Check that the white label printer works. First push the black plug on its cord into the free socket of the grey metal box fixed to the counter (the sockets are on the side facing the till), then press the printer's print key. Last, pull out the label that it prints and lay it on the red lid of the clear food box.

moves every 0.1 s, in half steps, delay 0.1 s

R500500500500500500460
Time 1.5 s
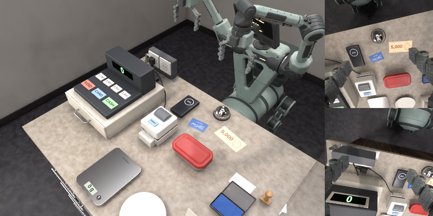C546 R531666550500600500569500428116e553645622 L574666467500600500569500428116e650638486

R495504497500514500460
R487508494500538500460
R480514490500558500500
R475518486500574500500
R474520485500582500460e499496487
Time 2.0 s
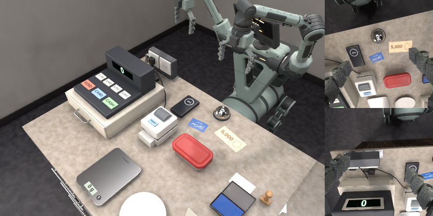C546 R528669548500600500541500409108e554643621 L574666467500600500569500428116e650638486

R474518485500584500460e484506487
R471520486500586500466e484506487
R472520484499586502500e484508487
R474520485499584502500e477512488
R471520486500586500500e483508486
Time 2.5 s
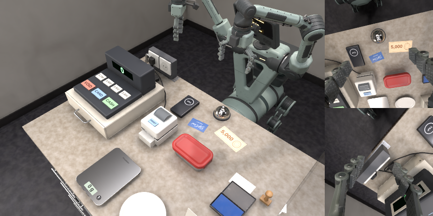C546 R521674544500600500461500408058e552644617 L574666467500600500569500428116e650638486

R472520484500586500500e485504486
R475520484500586500500e486506484
R474522485499586502500e484508487
R471522486499586502500e483510489
R472520484498584503500e485508490
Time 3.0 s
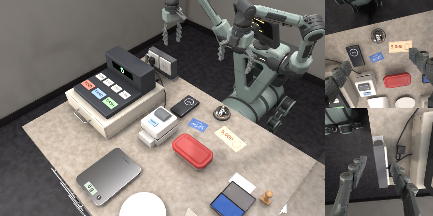C546 R513680540500600500406500467055e547646613 L574666467500600500569500428116e650638486

R474522485497584505500e484512495
R474524485496586507500e487512499
R471526486495586508500e489508498
R473526487495584508500e486510496
R473526487496584509500e488510492
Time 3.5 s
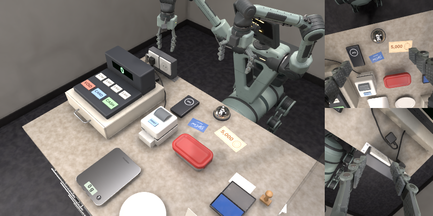C546 R505686536494600499412495546055e543649611 L574666467500600500569500428116e650638486

R474524485495586511500e486510489
R474524485495586511500e481514485
R473526487493584510500e483514482
R473526487495584508500e486510477
R474524485495586508500e482512472
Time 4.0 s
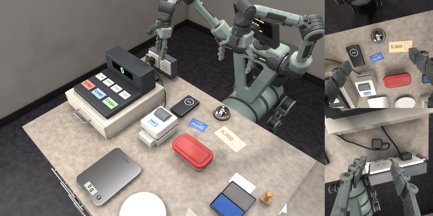C546 R497694532485599503474493596055e539652607 L574666467500600500569500428116e650638486

R474524485493586510500e486510470
R474528488495584511500e490508467
R476532489498584511500e482518465
R480546490501582513500e471530464
R489564495509576515500e465540466
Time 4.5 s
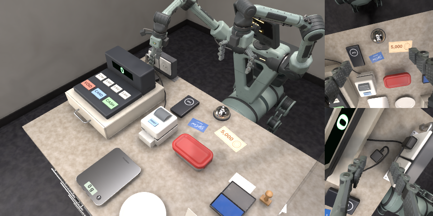C546 R490702528482597514553498585055e534656599 L574666467500600500569500428116e650638486

R496566500512564515500e466544468
R499558502510550514500e471542472
R500540500508530510500e481530481
R500516500503512502500e492512490
Re498502499
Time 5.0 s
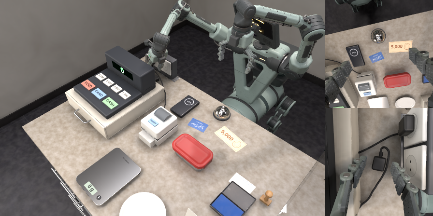C546 R489716528481593531586500551055e526666590 L574666467500600500569500428116e650638486

R502498501500500500500
hold
R500500500500498500485
R504508498503500502500e493510496
R510520492508500505500e485524486
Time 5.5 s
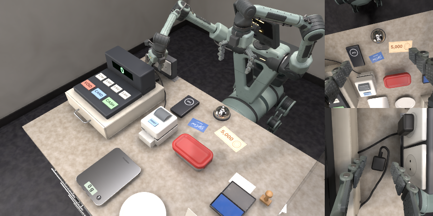C546 R489716528481593531586500551055e526666590 L574666467500600500569500428116e650638486

R508530491510500507500e483532482
R503534499513500506500e485530483
R498532503511500505500e487524487
R499526502508500505500e491518492
R499522502507500504500e494514494
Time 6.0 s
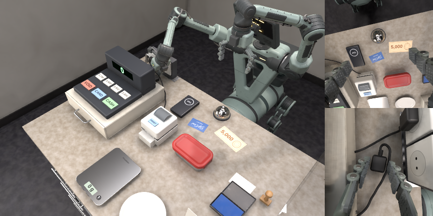C546 R490724527476588541586500551040e522673586 L574666467500600500569500428116e650637486

R499516502e495512497
R499512502502500501500e498506499
R498512503
R499508502
R499504502
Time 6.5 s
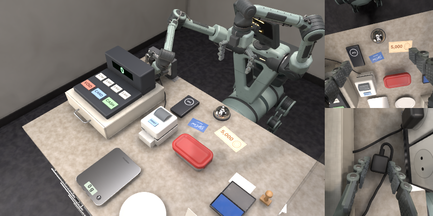C546 R490728528475587543586500551040e521676585 L574666467500600500569500428116e650638486

hold
hold
R496502507e502492504
R492502512e505488508
Re503492507
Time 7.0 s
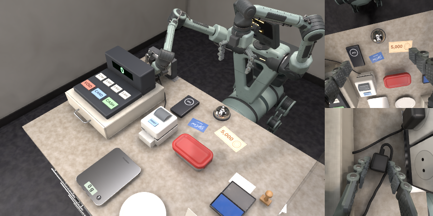C546 R490729529475587543586500551040e521675586 L574666467500600500569500428116e650638486

hold
R500500500
hold
R500500500500500500488 L500500500500500500478
R500500500
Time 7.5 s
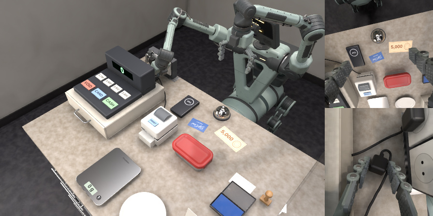C546 R489729530475587543586500551040e522674587 L574666467500600500569500428116e650638486

hold
hold
hold
hold
hold
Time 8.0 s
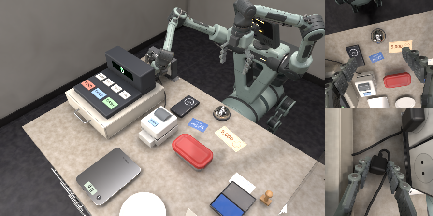C546 R489729530475587543586500551036e522674587 L574666467500600500569500428094e650638486

R500500500500500500490
R502496501498500499500 L498500499500496500500
R506476502487500491500e508480524 L484506495500478500500e485508490
R512450500470498483500e516462549 L470514488500454500500e470518480
R518426502456490472500e514468574 L459520483500434500500e456528476
R523412505452478464500 L449524479500422500500e445534479
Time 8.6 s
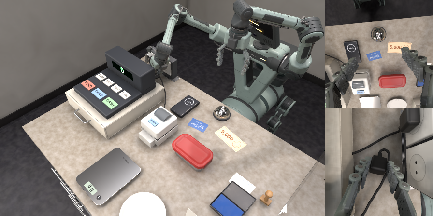C546 R491723530480592533586500552035e523670592 L570668465500600500581500441094e647640484

R521414511455460459500 L442528479500416500500e440534490
R516426515463442462500e501506550 L442528479499414502500e441532500
R513450513475426472500e503500521 L442528479501416506500e447532497
R511470512489416484500e505492496 L442528479503416509500e457532493
R508488510498414492500e503492481 L438530481506416516500e475526486
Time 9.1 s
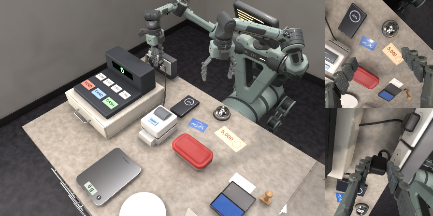C546 R496703532509599494555500584035e524670608 L555675459499600501599501517094e630649481

R506496509500412496500e504490476 L436532485506418523500e498512482
R506498509502410497500e505488474 L436532485507420530500e525502473
R506498509504412498500e503490473 L435532486507422538500e543494466
R506500509504418498500e507486478 L432532492507426545500e557490460
R503500509504424498500 L431532493505430551500
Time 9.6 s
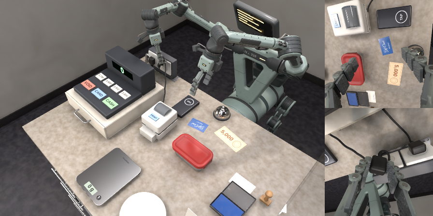C546 R498701533515599503476501597035e525667603 L537684455475597498555516582094e630653475

R503498507503438499500 L432532494502434556500e555482481
R503500507503454499500 L437532495501436558500e541486491
R501500506503474499500 L440530497502440556500e517482514
R500500504503490499500 L442528498501444553500
L448526500500450548500
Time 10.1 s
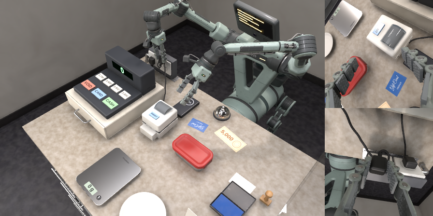C546 R498701534513599510432501573035e526666601 L518694452440575472484523596094e640649472

L456524498500456540500
L462522497500458536500e442486601
L464520496502462534500e443506570
L467518495501466532500e447520542
R500502500 L481512497500476522500e464518522
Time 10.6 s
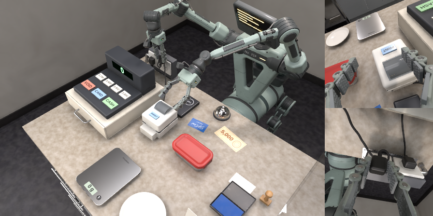C546 R498701535513599510431501573035e526666601 L505700451433550445439506579094e627644495

L492502502e487508508
Le499500502
hold
R502500501503500499509
R506506494
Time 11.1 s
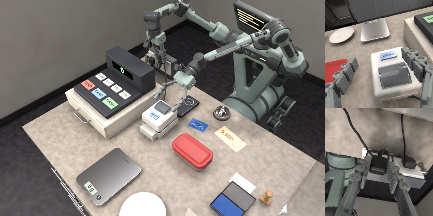C546 R498701534513599511431501573035e526666601 L503702451435544438431500572094e622647498

R513510487
R513512487
R508512491
R503512495496498502500
R501510498493498507500
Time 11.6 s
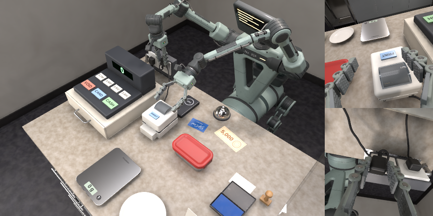C546 R501704532513598512431500573036e526666600 L503702451435544438431500573094e622647498

R502510501492500509500
R501510503490500508500
R501510503490500508500
R501510503492500509500
R498506499496500507500
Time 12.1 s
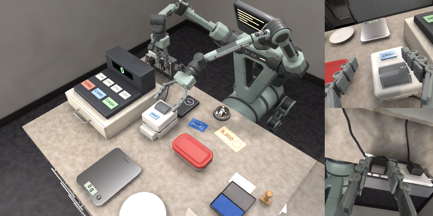C546 R501706532505600504431501572036e526667607 L503702451435544438431500573094e622647498

R495502497
R488502492
R483502489
R483514494
R486528503e490518505
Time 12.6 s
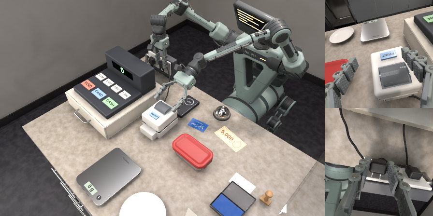C546 R499708531503600503431500572036e525667606 L503702451435544438431500573094e622647498

R488534511
R490534512
R493530510
R495524508
R497514505
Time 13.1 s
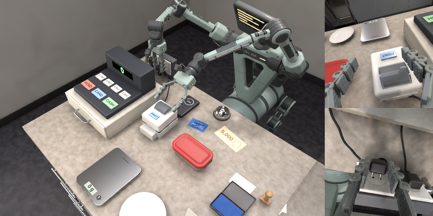C546 R496716533502600503431500572036e523672609 L503702451435544438431500573094e622647498

hold
hold
R506498506491500511490
R510496511481500519500
R513494513485500512500
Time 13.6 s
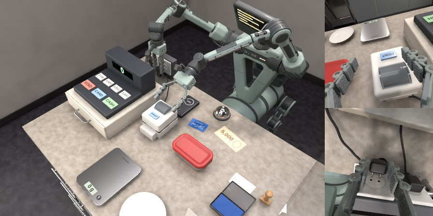C546 R495718534499600500431499572036e523673613 L502702451435544438431500573094e622647498

R513496513
R512500510
R513502513
R515502514503500499500
R516502515e499508509
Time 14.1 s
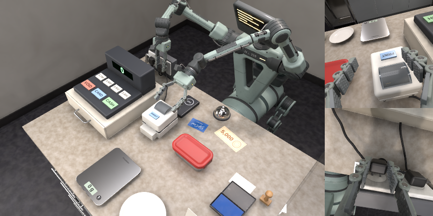C546 R498717536493599492431501572035e525674622 L502702451435544438431500573094e622647498

R518502516
R521504519
R524504522
R525504524
hold
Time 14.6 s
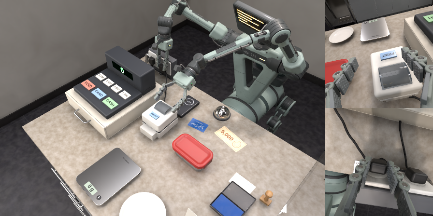C546 R499717538490599489431501573035e525676625 L502703451435545438431500573094e622647498

hold
R525506524
R529506526
hold
R528506527
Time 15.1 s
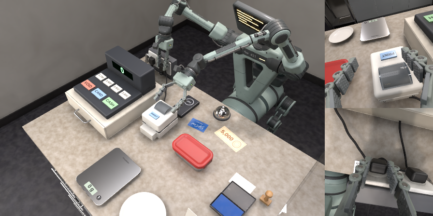C546 R500717538489599489431501573035e525676626 L502703450435545438431500573094e622647498

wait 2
R518506516
R509506508
R505506503
R500506500
hold
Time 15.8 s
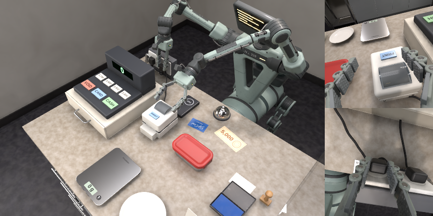C546 R500717538491599491431500573035e525675624 L503702451435544438431500573094e622647498

hold
hold
R502508501507500493510
R502512501512500489500
R503518502514500485500
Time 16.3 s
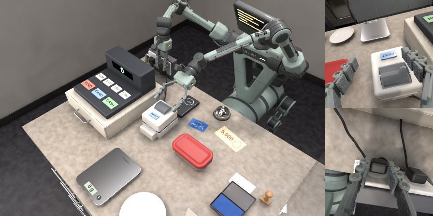C546 R499717538493600493431501572035e525675622 L503702451435544438431500573094e622647498

R503524502515500484500
R500524500511500490500
R500518500505500496490
R502514501
R500516500e494510501
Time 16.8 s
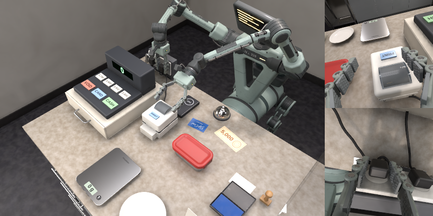C546 R500722538502600502431500572045e523674617 L503702451435544438431500573094e622647498

R500514500e494512501
hold
hold
L500500500
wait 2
R500504500499500502490
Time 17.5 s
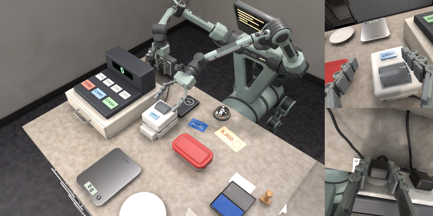C546 R500723538502600502431500572036e523675617 L503702451435544438431500573094e622647498

R502504501498500503490
R504504505496500502490
R509504508
R513504513
R520504517
